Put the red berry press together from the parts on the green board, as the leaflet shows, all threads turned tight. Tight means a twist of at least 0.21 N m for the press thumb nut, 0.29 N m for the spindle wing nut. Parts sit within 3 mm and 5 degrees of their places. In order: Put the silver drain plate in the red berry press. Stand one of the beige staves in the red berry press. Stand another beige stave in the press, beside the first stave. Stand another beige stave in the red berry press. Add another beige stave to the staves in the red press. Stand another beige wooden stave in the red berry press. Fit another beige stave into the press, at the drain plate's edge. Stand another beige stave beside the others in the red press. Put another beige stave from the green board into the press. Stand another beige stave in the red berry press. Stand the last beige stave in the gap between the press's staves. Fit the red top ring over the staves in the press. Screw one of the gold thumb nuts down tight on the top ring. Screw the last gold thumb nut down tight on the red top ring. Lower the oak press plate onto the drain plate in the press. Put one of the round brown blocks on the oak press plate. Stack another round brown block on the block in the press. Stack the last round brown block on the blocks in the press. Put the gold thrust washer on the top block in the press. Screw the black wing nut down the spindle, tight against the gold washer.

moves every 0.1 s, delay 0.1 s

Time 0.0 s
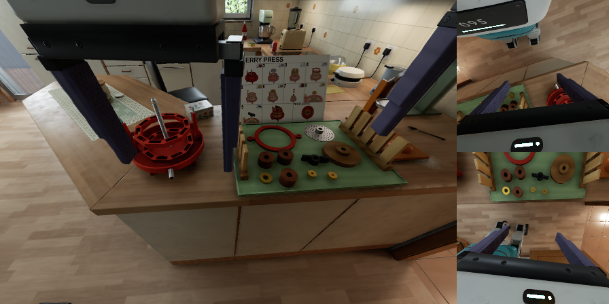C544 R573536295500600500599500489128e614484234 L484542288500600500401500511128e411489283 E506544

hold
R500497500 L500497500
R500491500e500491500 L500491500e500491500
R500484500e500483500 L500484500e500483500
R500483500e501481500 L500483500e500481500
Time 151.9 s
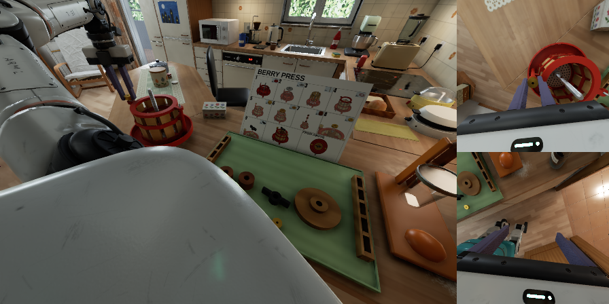C544 R593535205500600500553500415128e571488136 L404572401500600500600500499026e409513327 E558544

L501502501500555500500
L501502501500555500500
L501502501500556500500
L501502501500556500500
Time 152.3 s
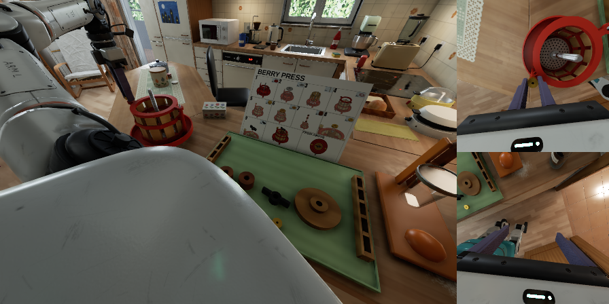C544 R593535205500600500553500415128e571488136 L404572401500600500567500426026e408514327 E558544

L501502501500555500500
L501502501500555500500e497509501
L501502501500556500500
L501502501500556500500
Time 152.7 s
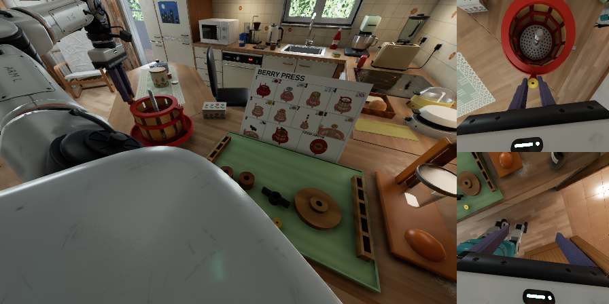C544 R593535205500600500553500415128e571488136 L404573401500600500491500400026e408517327 E558544

L501502500500555500500
L501502500500555500500
L501502500500555500500
L501502500500552500510
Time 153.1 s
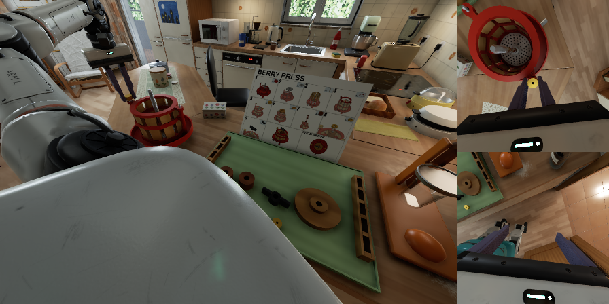C544 R593535205500600500553500415128e571488136 L404573401500600501421500439026e407518327 E558544

L501502500500533500508
hold
L501501501500502500500
hold
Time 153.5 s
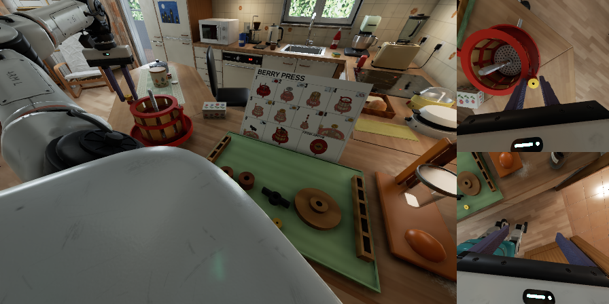C544 R593535205500600500553500415128e571488136 L404573401500600500404500474036e407519327 E558544

L500500500
hold
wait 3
L500500500500477500500
L500500500500455500500e500500500
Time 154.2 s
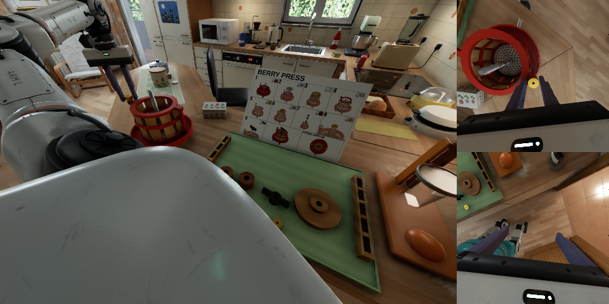C544 R593535205500600500553500415128e571488136 L404573401500600500403500474034e407519327 E558544

L500500500500447500500
L500500500500446500500
L499500499500445500500
L500500500500445500500
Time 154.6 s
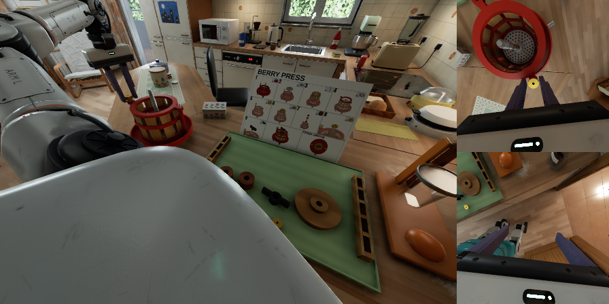C544 R593535205500600500553500415128e571488136 L404573401500600500446500416034e407518327 E558544

L500500500500445500500
L500500500500446499500e500499500
L500500500500446499500
L500500500500446500500
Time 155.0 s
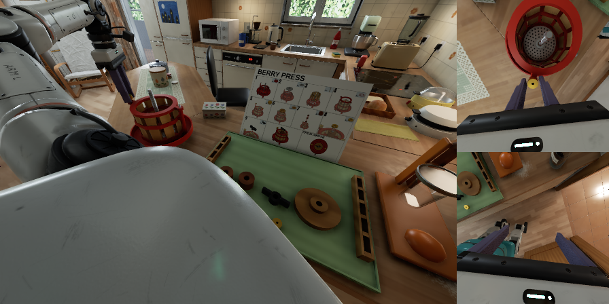C544 R593535205500600500553500415128e571488136 L404573401500600500526500403034e408516327 E558544

L500500500500446500500
L500500500500446500500
L500500500500445500500
L500500500500445500500e501498500
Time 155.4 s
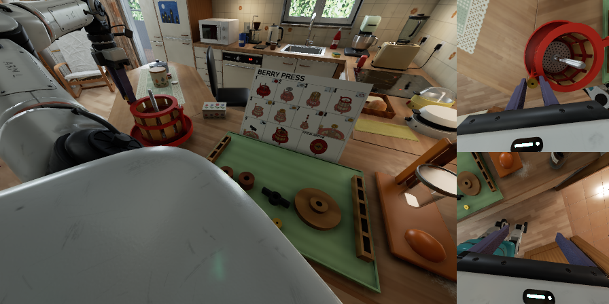C544 R593535205500600500553500415128e571488136 L404573401500600500588500453034e408514326 E558544

L500500500500446500500
L500500501500446500500
L500499501500446500500
L500500500500446500500
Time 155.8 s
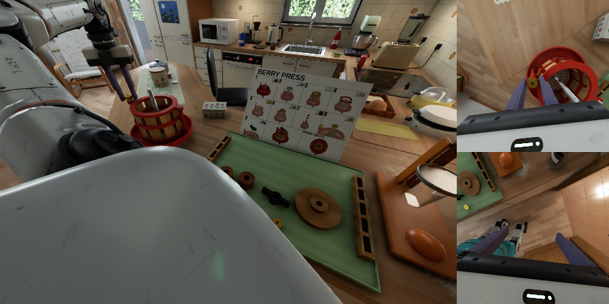C544 R593535205500600500553500415128e571487136 L404573401500600500594500533034e409512326 E558544

L500500499500445500500
L500500500500445500500e502495500
L500500500500446500500
L500500500500446500500
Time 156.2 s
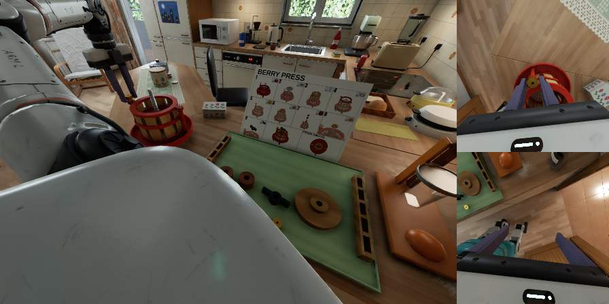C544 R593535205500600500553500415128e571487136 L404573401500600500540500592034e411509326 E558544

L500500500500446500500
L500500500499446500500
L500500500500446500500e504494502
L500500500500445500500
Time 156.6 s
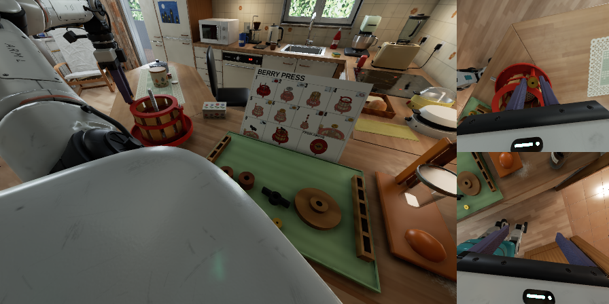C544 R593535205500600500553500415128e571487136 L404573401500600500460500592034e413506326 E558544

L500500500500445500500
L500500500500450500500
L500500500500469500500
L500500500500489500500
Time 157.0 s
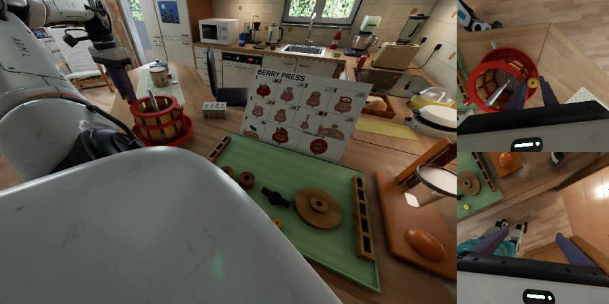C544 R593535205500600500553500415128e571488136 L404573401500600500406500535034e415503327 E558544

hold
L500500500500500500481
hold
hold
hold
